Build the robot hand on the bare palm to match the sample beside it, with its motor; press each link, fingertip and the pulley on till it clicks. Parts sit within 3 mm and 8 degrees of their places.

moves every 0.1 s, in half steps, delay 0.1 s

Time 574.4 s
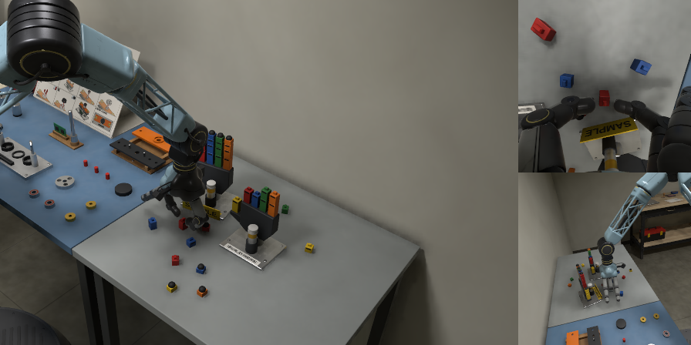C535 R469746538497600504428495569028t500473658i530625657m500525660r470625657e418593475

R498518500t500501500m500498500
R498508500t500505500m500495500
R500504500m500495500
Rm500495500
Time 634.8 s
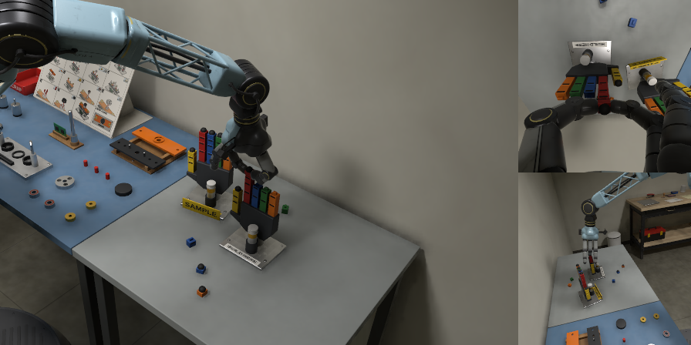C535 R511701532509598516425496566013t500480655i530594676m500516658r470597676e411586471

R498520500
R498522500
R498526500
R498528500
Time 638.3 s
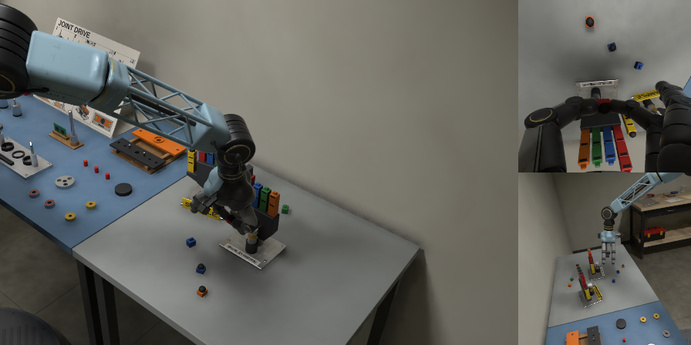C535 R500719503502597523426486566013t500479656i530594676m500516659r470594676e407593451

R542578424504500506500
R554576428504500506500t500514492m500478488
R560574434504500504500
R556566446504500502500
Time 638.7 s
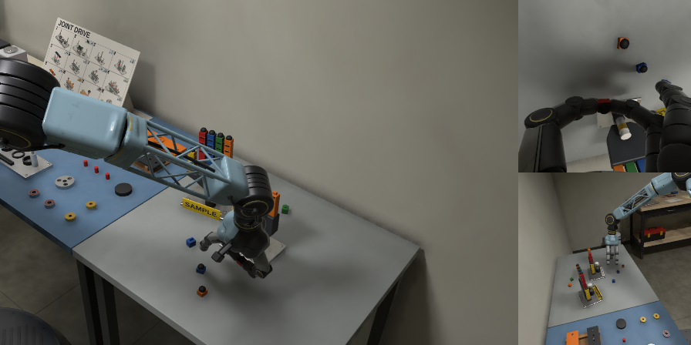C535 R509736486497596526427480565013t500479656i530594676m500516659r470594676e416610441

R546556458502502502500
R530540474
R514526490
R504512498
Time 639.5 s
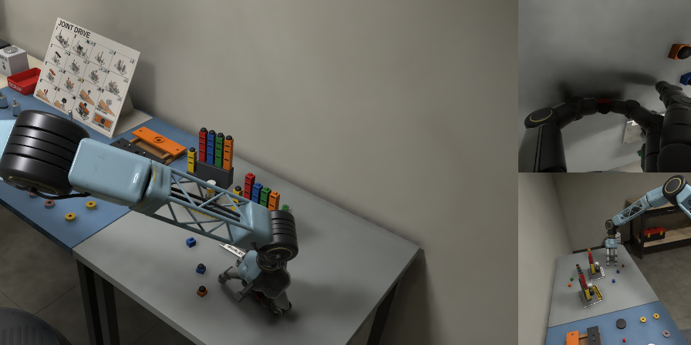C535 R519750476495596528427477565013t500480656i530594676m500516659r470594676e424627438

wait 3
R500502502
R500506502
R500510500
R500510500
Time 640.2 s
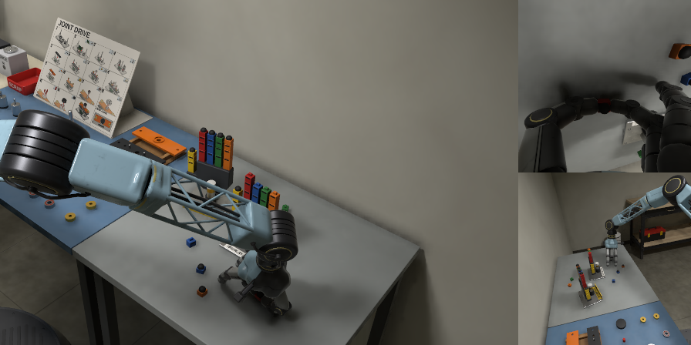C535 R519750477495596528427477565013t500480656i530594676m500516659r470594676e424627438

R498510500
R498514500
R500500500
hold
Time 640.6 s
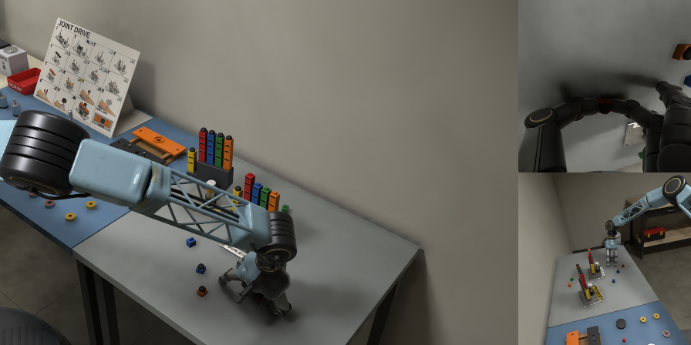C535 R520751477496596528427478565013t500481655i530594676m500517660r470594676e424627438

hold
hold
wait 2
R498498500t500508496m500485493
R498496500t500501499m500497499
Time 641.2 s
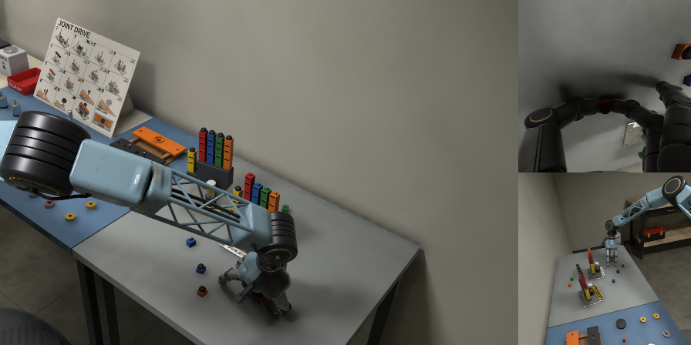C535 R520751477495596528427477565013t500480655i530594676m500517660r470594676e425628438

Rt500499500m500499500
Rm500500499
Rt500499499m500500499
Rm500500499
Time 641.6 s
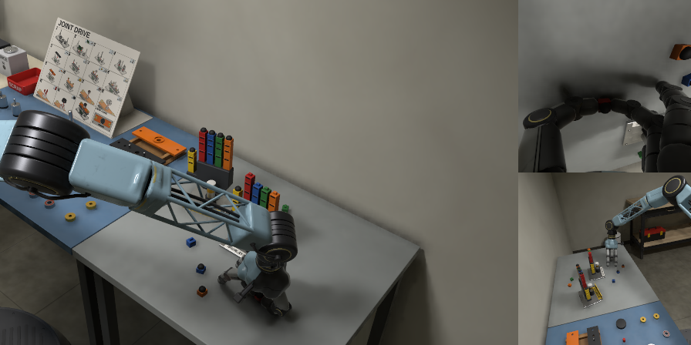C535 R519751477495596528427477565017t500479656i530594676m500518661r470594676e424627438

Rt500496500i500502499m500504499r500502499
Rt500492502i500513493m500508499r500514493
Rt500491502i500520489m500509499r500517491
Rt500496502i500518490m500504500r500521488
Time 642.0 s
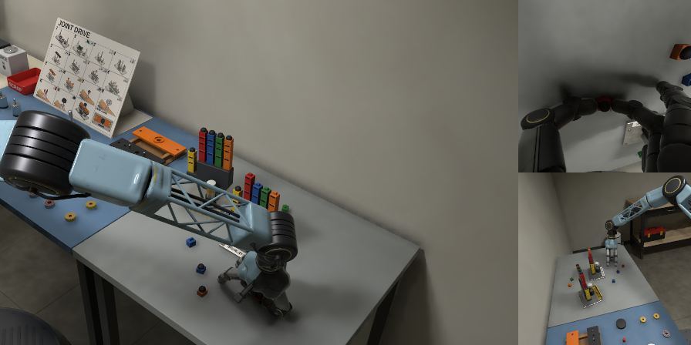C535 R519750477495596528427477565023t500475655i530597674m500522660r470597675e424627438

Rt500500501i500517489r500515490
R500498500t500502501i500513490r500514489
R500490500500506500500t500503501i500508493m500499500r500508493
R498482500498516500500t500505500i500499500m500496499r500501500
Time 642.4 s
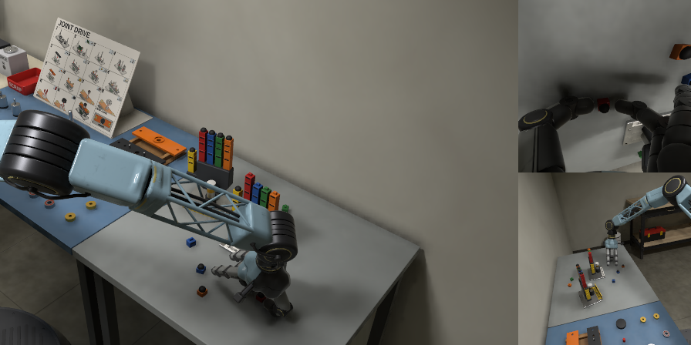C535 R519750477495596528427477565031t500472657i530620661m500526660r470619662e424627438

R498478500494534500500t500506499i500492506m500493497r500493505
R500480502490550500500t500500501i500502498m500499500r500502499
R500484502490560502500t500498501
R498484502490564504500i500506495m500503502
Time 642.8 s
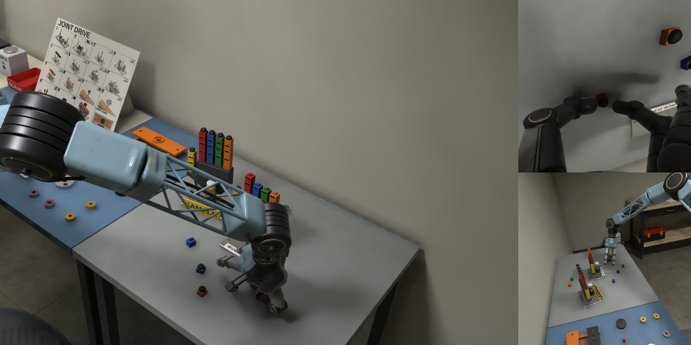C535 R519747477501597525445480581022t500476657i530618662m500521658r470619662e422619442

R498486500488564504500i500503498
R500488502488564506500
R500490502490564508500r500502498
R500490500490564508500
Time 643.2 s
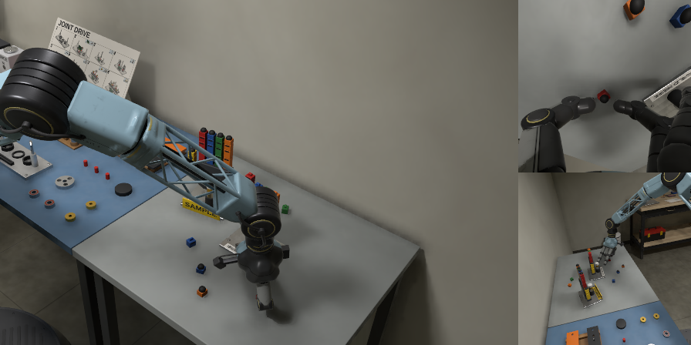C535 R519744476508599515490486599027t500474658i530625656m500524660r470623658e422608454

R500492500490564510500
R502492502492564510500
R502498500494558510500
R502500500496548508500
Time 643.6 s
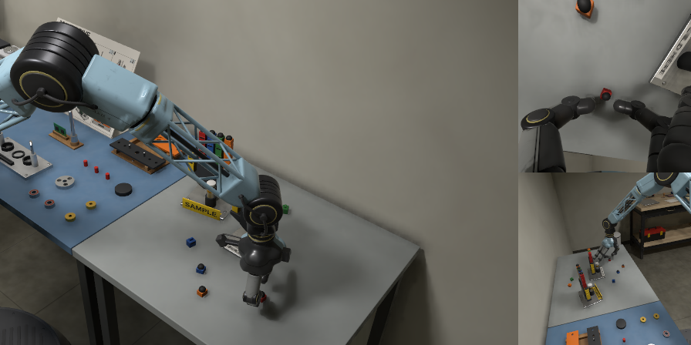C535 R520742476506600505538493592027t500474658i530625657m500524660r470623659e425603468

R500508500498532506500
R500514500498516504500
R500512500
R500504502500502500500
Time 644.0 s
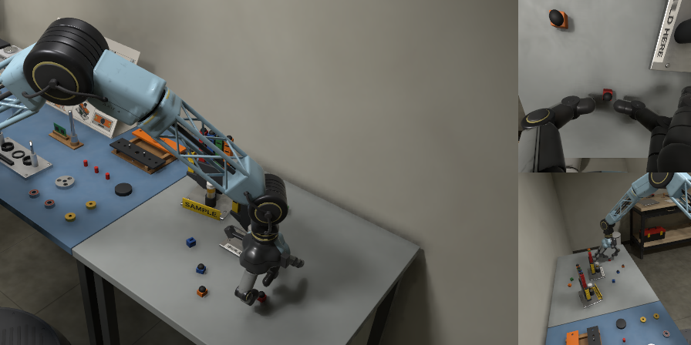C535 R520744476502600502561497580027t500474658i530625657m500524660r470623659e427604474

hold
hold
hold
R502506502500502500500
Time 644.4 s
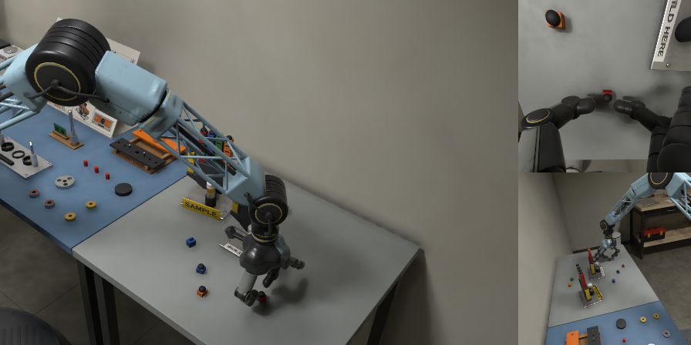C535 R520744476502600502561497579027t500474658i530625657m500524660r470623659e427604474

R504514506500504500500
R506524506
R504530502500502500500
R500526500
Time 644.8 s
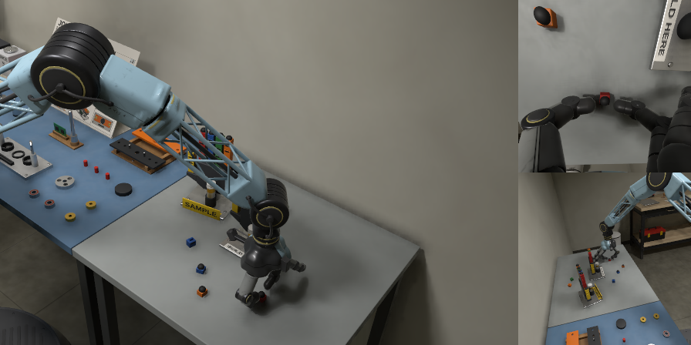C535 R521748477502600502563497578027t500474658i530625657m500524660r470623659e429606475

R500518500t500502500m500498500r500502498
Rt500505500m500495500
R500504500t500505500
Rt500504500m500495500
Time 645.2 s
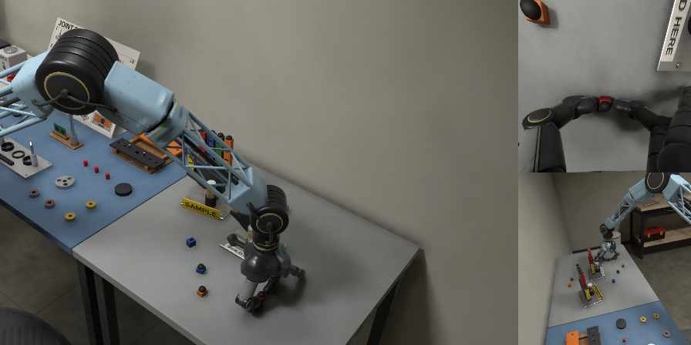C535 R521751477502600502563497577022t500476658i530625657m500521660r470622659e431608475

Rt500503500m500495500
Rt500503500m500495500
Rt500500499m500499500
Rt500504497i500497502m500492496r500501499
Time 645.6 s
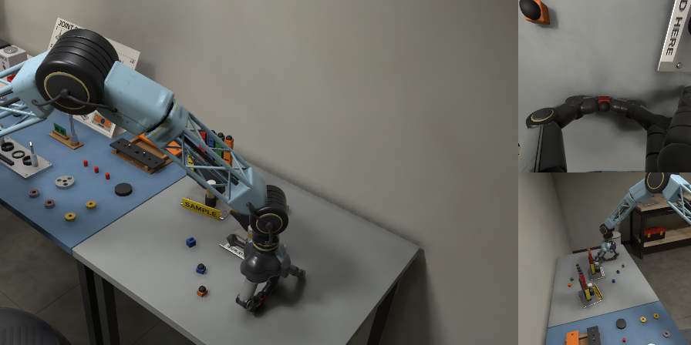C535 R521751477502600502563497577015t500479658i530625657m500517661r470622659e431608475

Rt500509494i500494505m500484490r500498502
R500498500t500514492i500493506m500477485r500494505
R500484500t500513493i500492506m500479487r500492507
R500464500t500514493i500492506m500478488r500491506
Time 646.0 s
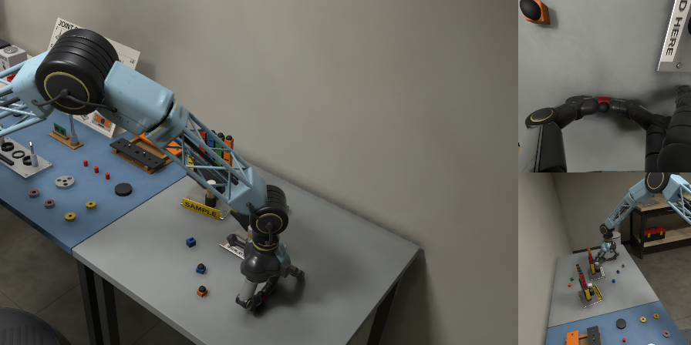C535 R521751477502600502563497577012t500480657i530619662m500515658r470618663e431608475

R500430500i500492506r500493505
R500402500i500492505r500493505
R500384500i500492505m500478487r500492505
R500378502i500492505r500495503
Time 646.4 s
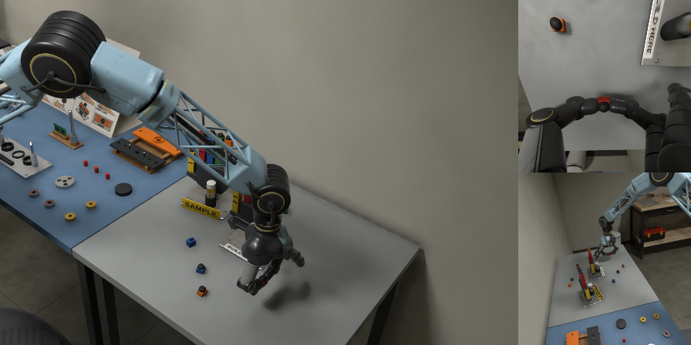C535 R521735477502600502563497577011t500480657i530609669m500515659r470609670e426601476

R500376504i500492505r500499500
R498378510i500492504r500498501
R496384522
R494394540i500496502r500495502
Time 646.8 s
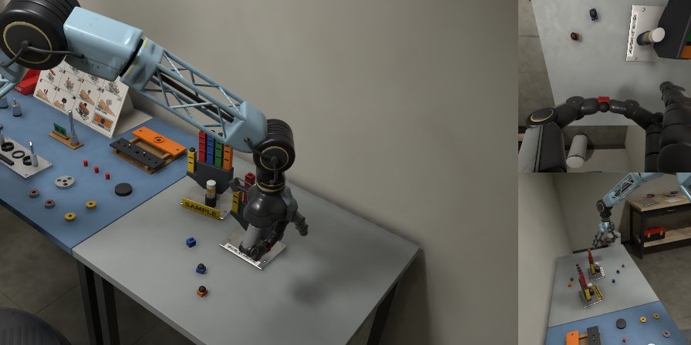C535 R520709479503600502563497577011t500480657i530599674m500515659r470604672e416589478

R488420572i500496501
R482448602500498502500e480472538
R480474620i500498501r500495502
R480488620500498500500
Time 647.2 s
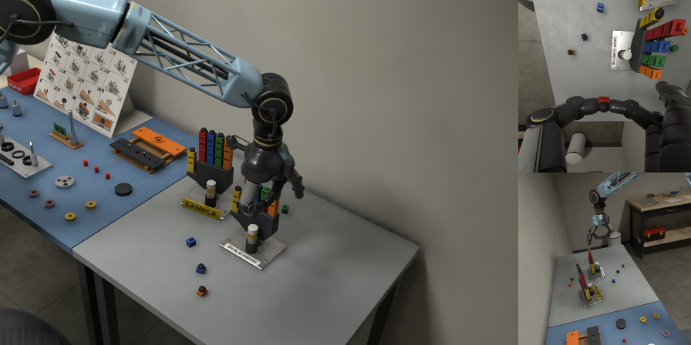C535 R517694496502600502563497578011t500480657i530594676m500515659r470599674e410581485

R480498622502496500500
R480500620
R482504606
R484510588
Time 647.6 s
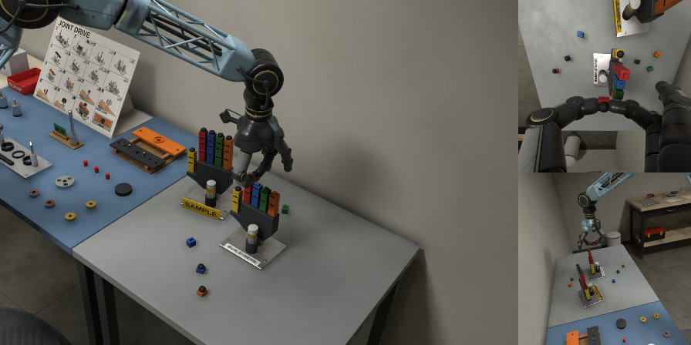C535 R513693521502600503561497579011t500480657i530595676m500515659r470595676e408578495

R490514556502498500500
R496516526
R498512506
R500508502
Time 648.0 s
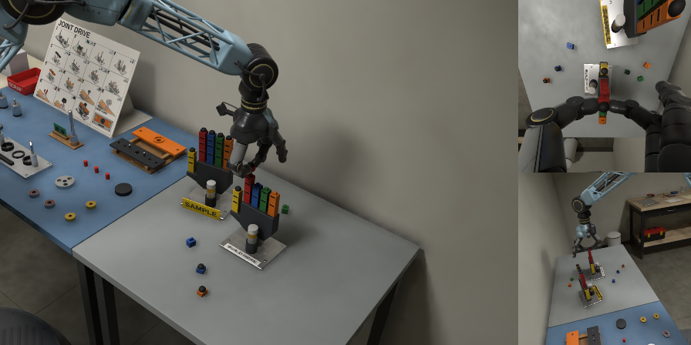C535 R511696531502600503561496579011t500480657i530595676m500515659r470595676e409579500

hold
hold
hold
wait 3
R500502500500502498500
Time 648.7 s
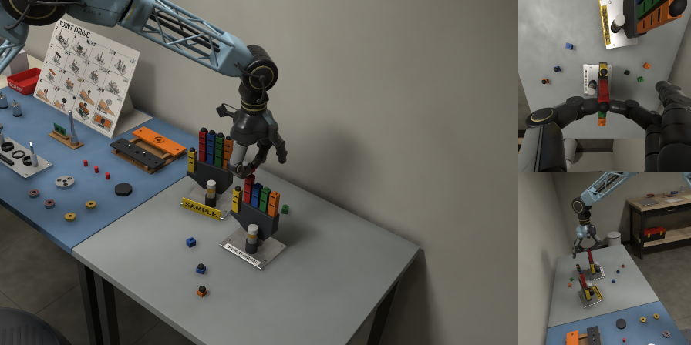C535 R511697532502600503561496580011t500480657i530595676m500515659r470595676e409579500

R502506500
R500510500
R500512500
R500512500
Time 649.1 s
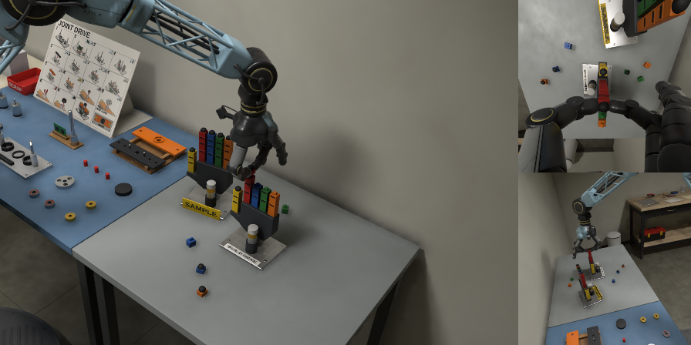C535 R511698532503600503561495579011t500480657i530595676m500515659r470595676e409579500

R500512500
R500516500
R500518500
R500520500
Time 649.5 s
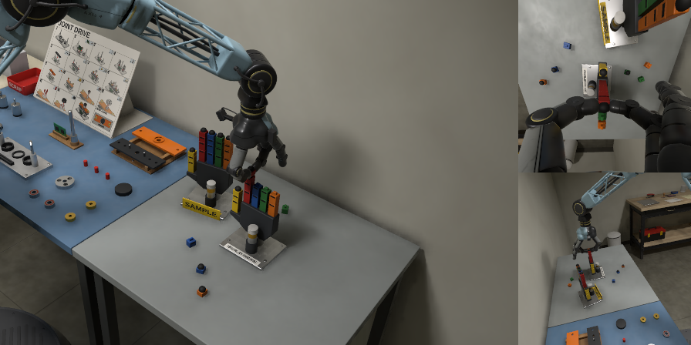C535 R511699532503600503561495579011t500481656i530595676m500515659r470595676e410580500

R500524500
R500522500
R500500500
hold
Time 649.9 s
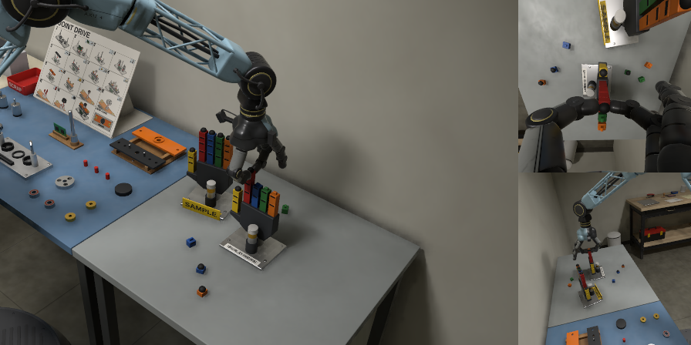C535 R511700531504600503561495579012t500481656i530595676m500516658r470595676e410580500

hold
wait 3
R500498500
R500494500
hold
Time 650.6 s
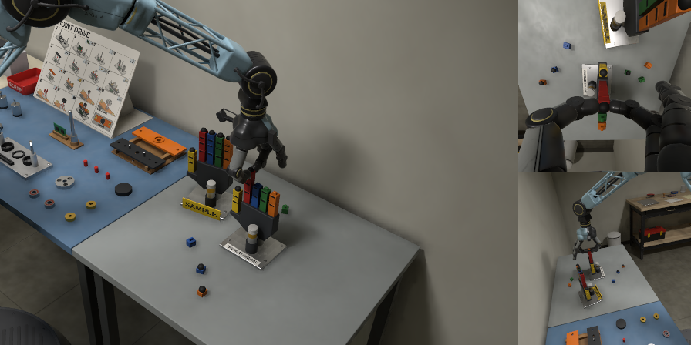C535 R511700532503600503561496579012t500481656i530595676m500515659r470595676e410580501

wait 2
R500496500t500507497m500488494
R500494500t500500499m500499500
Rt500499500m500501500
hold
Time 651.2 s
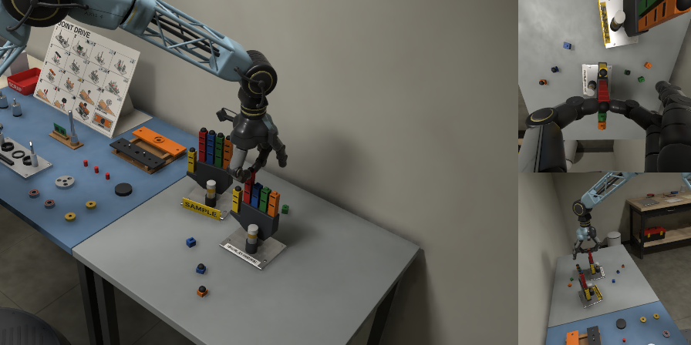C535 R511699532503600503561495579013t500480657i530595676m500516660r470595676e410580500

Rt500500499m500500499
Rt500499499m500500499
Rt500495500i500502499m500504499r500502499
Rt500492501i500516492m500508499r500515492
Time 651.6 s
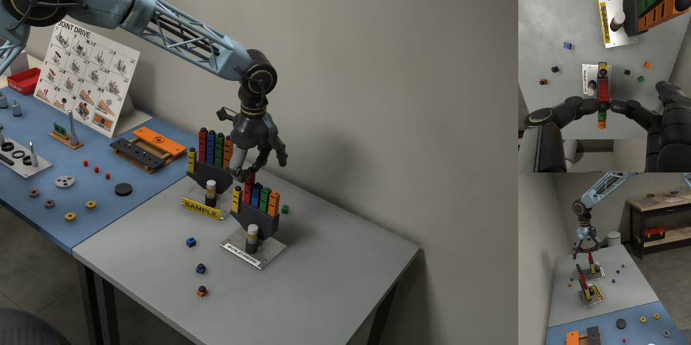C535 R511699532503600503561495579017t500478657i530595676m500518660r470595676e410580500

Rt500494501i500519489m500507500r500517491
Rt500498501i500516490m500504501r500516490
R500498500i500511492r500515489
R500486500500502500500t500501500i500512490r500513490
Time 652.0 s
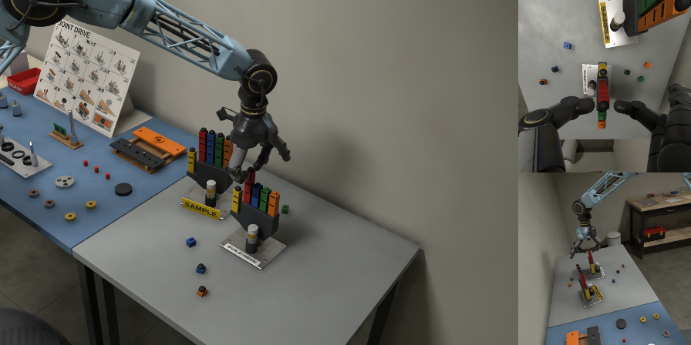C535 R511699532503600503561495579029t500472658i530613666m500525660r470612667e410580500

R502468502500504500500i500510492
R514458514500516500500r500505496
R528458530500532502500
R546478548500550502500i500501499
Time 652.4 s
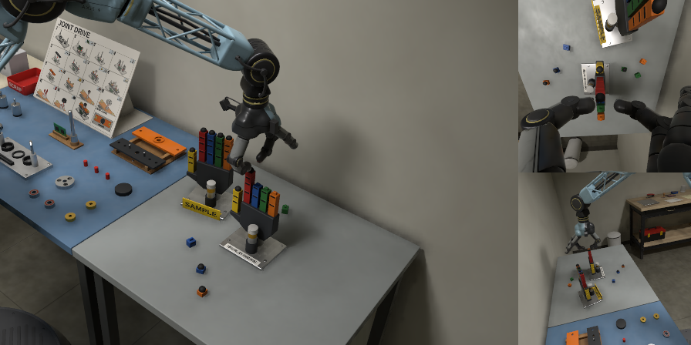C535 R514692534504600503568495573029t500473658i530624658m500525660r470624658e408578502

R556500556498562500500r500501499
R560526560498566500500
R558546560500564500500
R556566556500562500500
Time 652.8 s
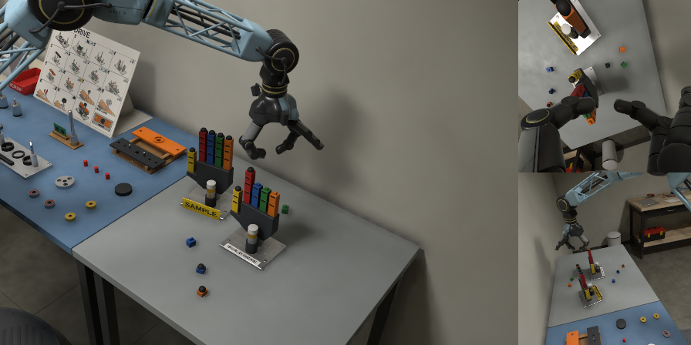C535 R525693545503600501593497536029t500473658i530624657m500525660r470624657e416586513

R554580554500558500500
R548596548500552498500
R540608540500544498500
R528618528500532498500
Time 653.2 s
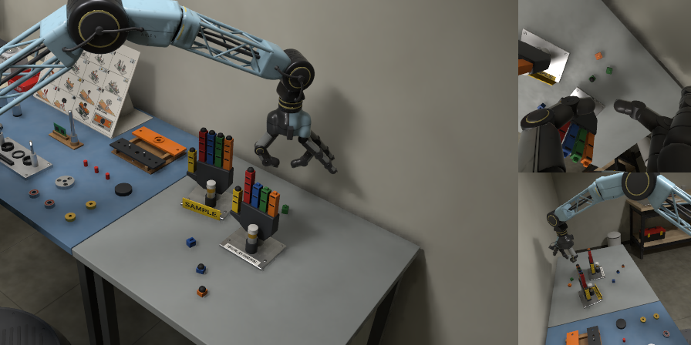C535 R536711556502600499600498495029t500473658i530625657m500525660r470625657e428603525

R518622518500520498500
R508614506
R502600502502502496500
R500572500
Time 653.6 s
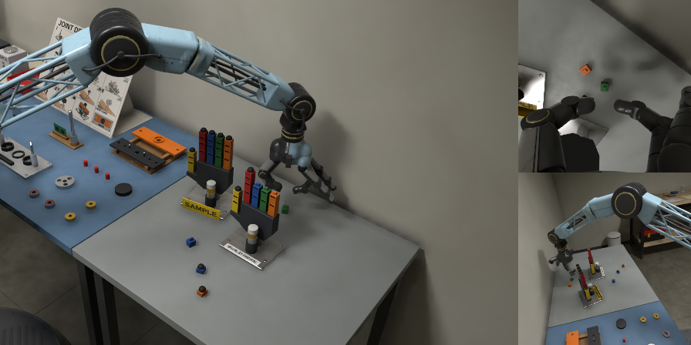C535 R540735560502600499598498482029t500473658i530625657m500525660r470625657e436618531

R498546498
R498520498
hold
hold
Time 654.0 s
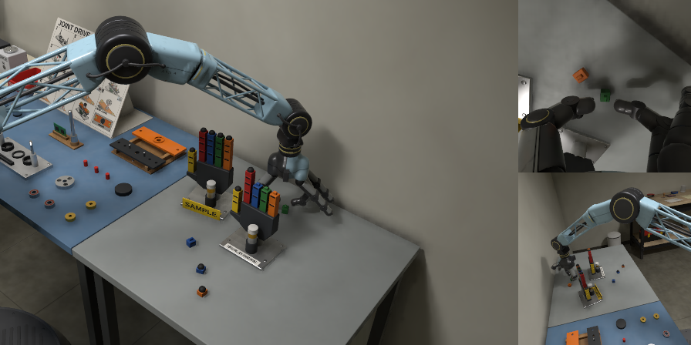C535 R539744560503600499598497482028t500473658i530625657m500525660r470625657e438622532

hold
hold
R502508500
R504514500
R502524500
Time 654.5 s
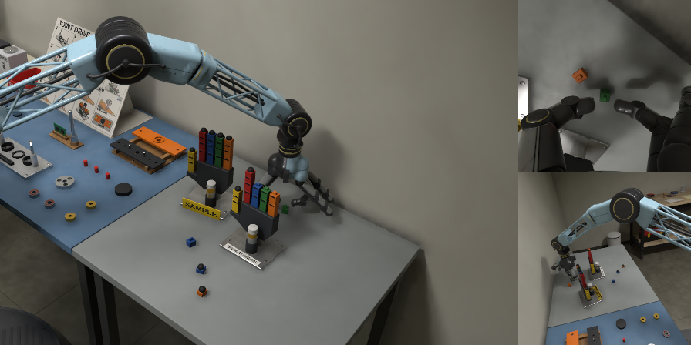C535 R540745560504600499598496482028t500473658i530625657m500525660r470625657e439623532

R502528500
R500526500
R500518500t500502500m500498500
R498508500t500505500m500495500
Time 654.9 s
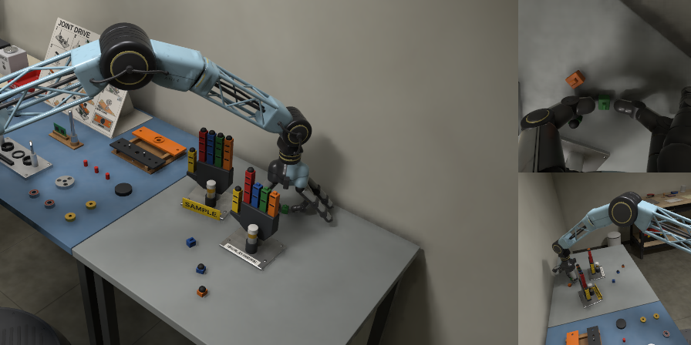C535 R540750560503600499598497482028t500473658i530625657m500525660r470625657e440626532

R500504500m500495500
Rt500504500m500495500
Rt500503500m500495500
Rt500503500m500495500
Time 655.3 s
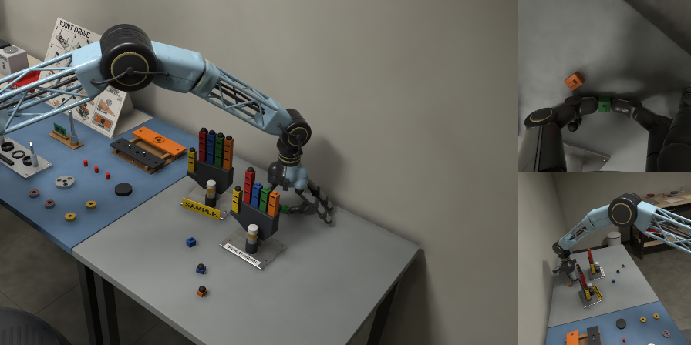C535 R540751560504600499598496482018t500478658i530625657m500519660r470625657e440627532

Rt500503500m500495500
Rt500501499i500499501m500496498r500499501
Rt500506495i500494505m500487492r500494505
R500498500t500512492i500493506m500479486r500493506
R500482500t500513492i500492506m500478486r500492506
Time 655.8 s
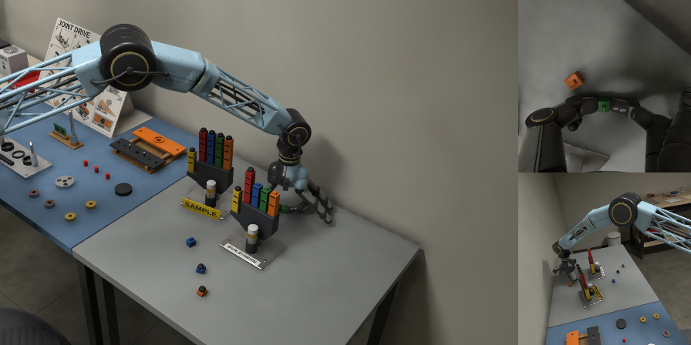C535 R540751560504600499598496482014t500479658i530623658m500516660r470623658e440627532

R500460500t500514493i500492506m500478487r500492506
R498426500i500492506m500478488r500492506
R500400500i500492505r500492505
R500380498500496502500i500492505r500492505e476446484
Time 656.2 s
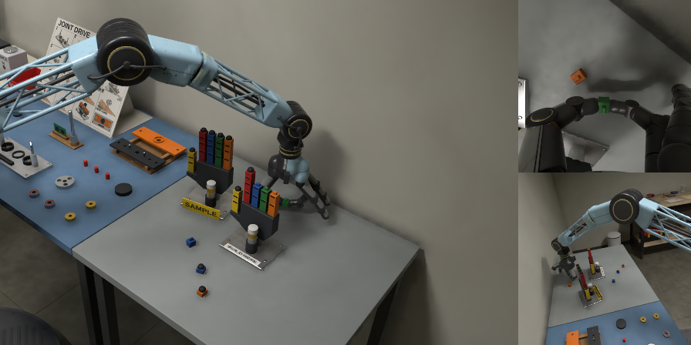C535 R540743560504600499598496482012t500480657i530613666m500515659r470613666e438622532

R498376494500490502500i500492505m500478487r500492505e476446480
R494378484500474502500i500492505r500492505e472444474
R486386476498458500500i500492505r500492505e472444466
R482406466498446500500i500493504r500492504e474448456
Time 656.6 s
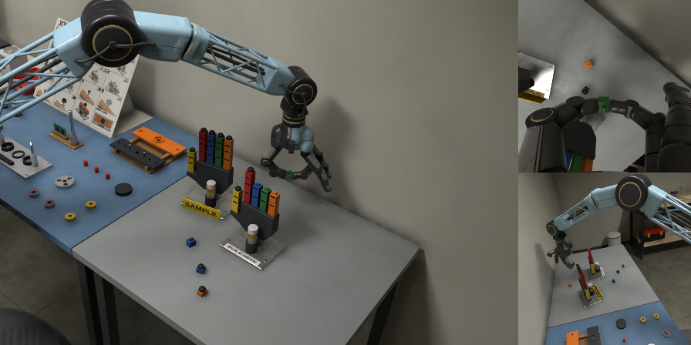C535 R539717559504600500600496492011t500480657i530604672m500515659r470604672e432610528

R480428458500438502500e476454452
R480444454500432502500
R478452450500432502500r500497501
R472456442500434502500
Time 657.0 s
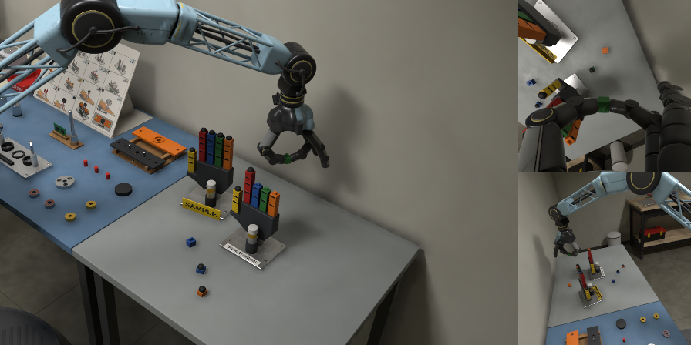C535 R535701550504600501593496536011t500480657i530598676m500515659r470596676e427599518

R466462432500436500500
R458474416500448500500
R454488408500464502500
R460516422500482502500
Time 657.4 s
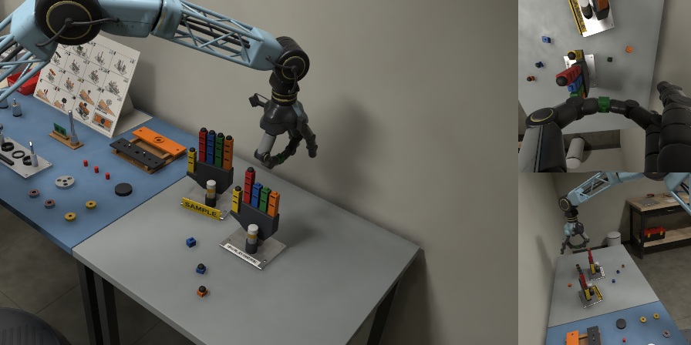C535 R528693536503600503568496574011t500480657i530597676m500515659r470594676e420589505

R474538446
R486542476
R496530492
R500518500
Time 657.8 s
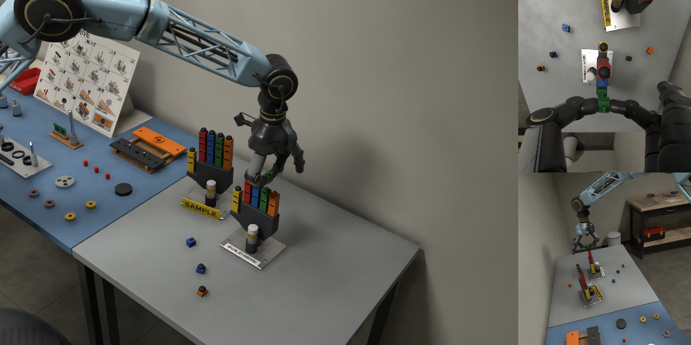C535 R522699524503600503561496579011t500480657i530597676m500515659r470594676e416586498

R502508500
hold
hold
R498500500
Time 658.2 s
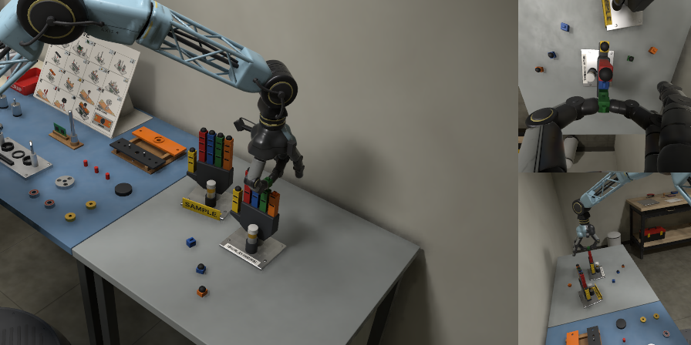C535 R522701524502600503562496579011t500480657i530597676m500515659r470594676e417586498

hold
R500500500
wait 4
R500502500
R500504500
R500508500502500502500
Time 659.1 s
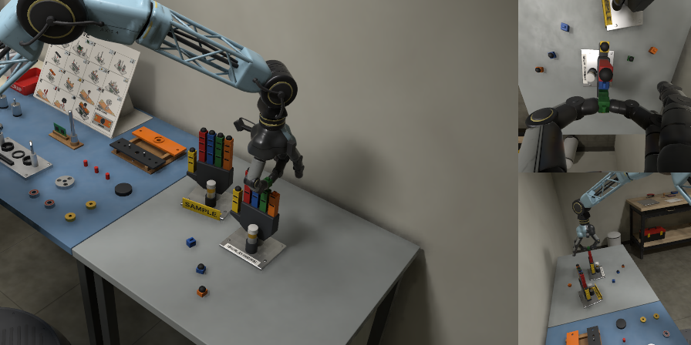C535 R522701524502600503562496579011t500480657i530597676m500515659r470594676e417586498

R500510500
R500512500500500500500
R500510500
R500512500
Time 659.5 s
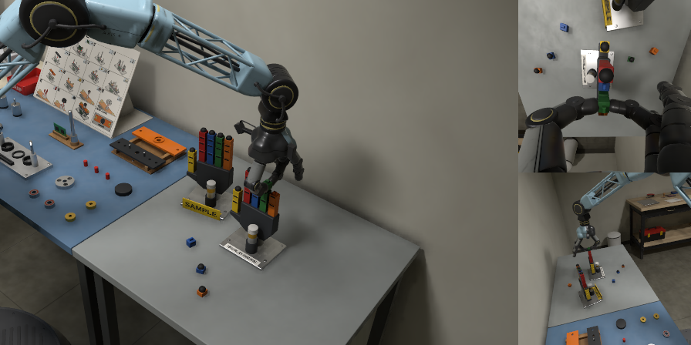C535 R522703524502600503562496579011t500480657i530597676m500515659r470594676e418587498

R500512500
R500514500
R500520500
R500524500
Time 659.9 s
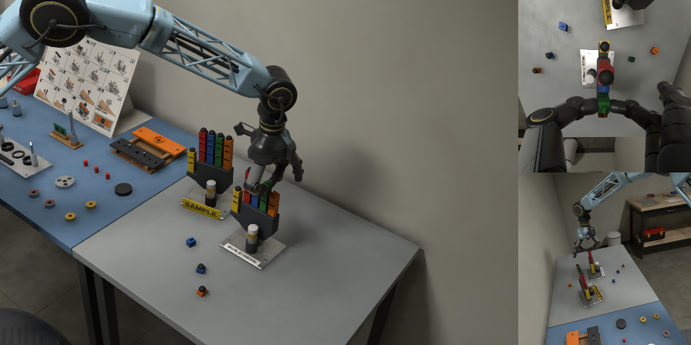C535 R522704524502600503562496579012t500480656i530597676m500515659r470594676e418588498

R502502500
R500500500
R500502500
hold
